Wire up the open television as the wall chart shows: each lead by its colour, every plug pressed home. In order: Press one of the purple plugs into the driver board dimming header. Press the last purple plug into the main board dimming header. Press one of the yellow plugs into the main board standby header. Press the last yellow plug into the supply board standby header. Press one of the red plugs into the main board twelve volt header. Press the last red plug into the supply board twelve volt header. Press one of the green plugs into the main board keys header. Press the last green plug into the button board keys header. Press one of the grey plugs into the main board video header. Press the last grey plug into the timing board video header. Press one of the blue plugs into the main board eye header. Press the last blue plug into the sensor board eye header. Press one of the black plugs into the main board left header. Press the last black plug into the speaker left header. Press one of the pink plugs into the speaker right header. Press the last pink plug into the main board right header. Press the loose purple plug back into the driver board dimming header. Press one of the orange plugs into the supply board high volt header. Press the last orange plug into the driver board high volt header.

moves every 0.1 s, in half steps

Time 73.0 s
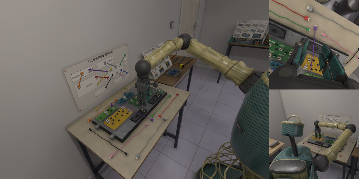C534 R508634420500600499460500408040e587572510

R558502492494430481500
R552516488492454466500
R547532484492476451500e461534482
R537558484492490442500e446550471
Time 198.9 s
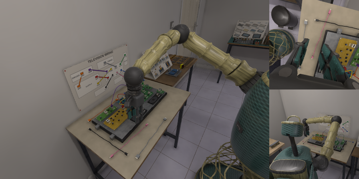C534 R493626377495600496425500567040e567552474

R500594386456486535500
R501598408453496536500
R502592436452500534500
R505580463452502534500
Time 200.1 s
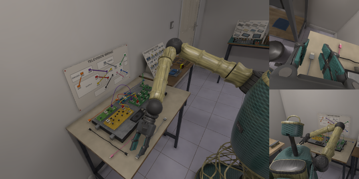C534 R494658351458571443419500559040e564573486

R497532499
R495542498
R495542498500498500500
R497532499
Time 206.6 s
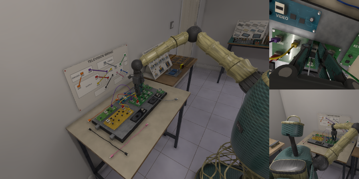C534 R498658484501600499560500580018e606562518

R492496506
hold
hold
hold
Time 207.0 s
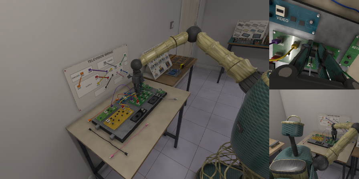C534 R497657484501600499560500580017e606562518

hold
R496500502
R495498504501500502490
R495490504
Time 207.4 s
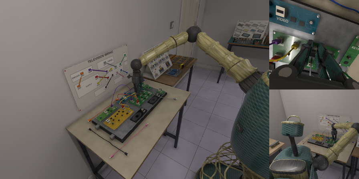C534 R496657485500600499560500580018e606562518

R495480504
R492482506
R489490505
R491500504
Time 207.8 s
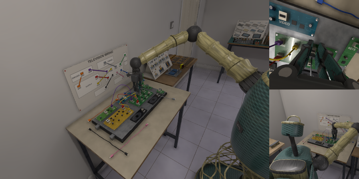C534 R495655486500600500560501580017e605561518

R493504503
hold
hold
hold
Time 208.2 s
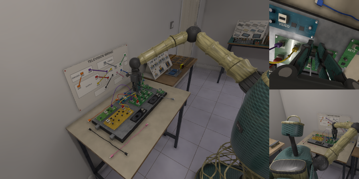C534 R494655487500600500560501580017e605562517

R502506499503500497500
R502514499505500496500
R501520497498500501500
R502520499492500506500
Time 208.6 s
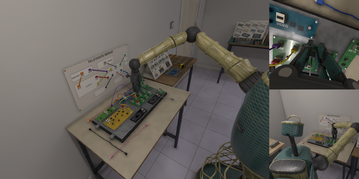C534 R494657487500600499560500580017e604562517

R503520501495502504500
R502520499504502498500
hold
hold
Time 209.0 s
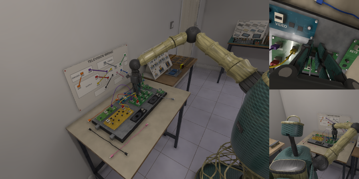C534 R494658487500600500560500580017e604563517

hold
R501504497
R501498497
R501496497
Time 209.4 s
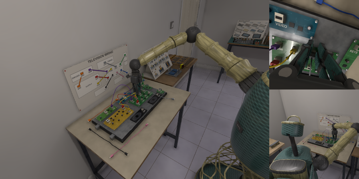C534 R494658487500600500560500580017e604563517

hold
hold
R501496497499500498510
hold
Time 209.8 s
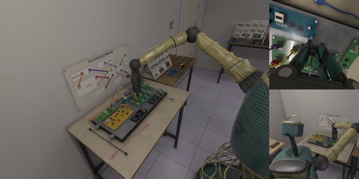C534 R494658487500600500560500580027e604563517

hold
hold
R500492500
R500474500
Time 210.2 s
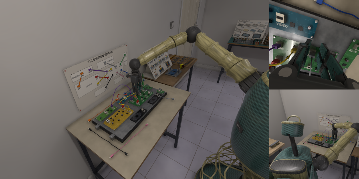C534 R494656487500600500560500580027e604562517

R499446498
R499416498
R501392497500496500500
R503384497500490500500
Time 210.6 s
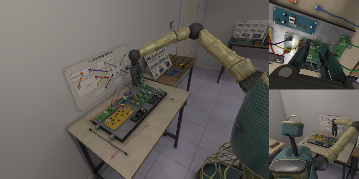C534 R494637486500600499558501581027e608556516

R508390492500474500513
R516404486500452500500
R526432480500432500500
R539462474500416500500
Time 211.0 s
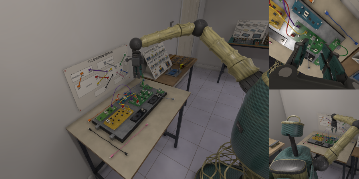C534 R499619483499600500521500598040e613551517

R547486473499408498500
R555496471499406498500
R559500470499408498500
R563500470500406500500e540530531
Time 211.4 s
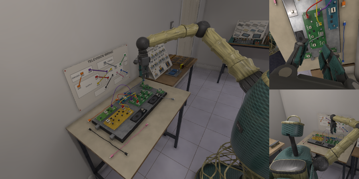C534 R510618478500600500460500592040e621555522

R565500474498406501500e542534532
R568500476497406499500e544534531
R572500479499406498500e543532527
R573500481499406498500e547532527
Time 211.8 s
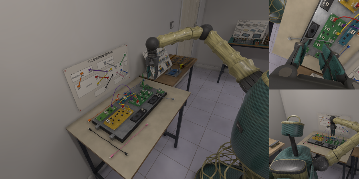C534 R527618472499600500406499533040e631563529

R574498485499406498500e549536527
R574498489499406498500
R573500492499406498500
R575500496499406498500
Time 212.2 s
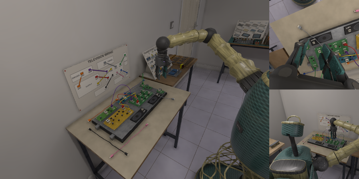C534 R543618470499600501407499463040e643571534

R574504498499406498500
R571510502499406498500
R565526504495412493500
R561546504492424486500
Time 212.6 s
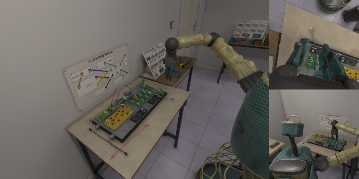C534 R558622471502600499451500413040e654581539

R555568502489442474500
R550584500485466461500
R540592496483484451500
R531594495484496444500
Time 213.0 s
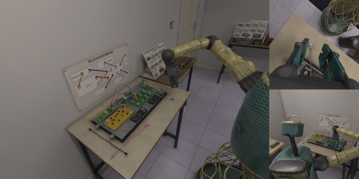C534 R568641471532594491473500404040e653586540

R519590498486500443500e427506493
R506582499485500446500
R500564500487500455500
R497542499491500469500
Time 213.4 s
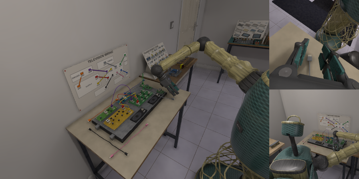C534 R569657471565574482473500404040e637587538

R497520499497500484500
hold
R500500500500502500500
hold
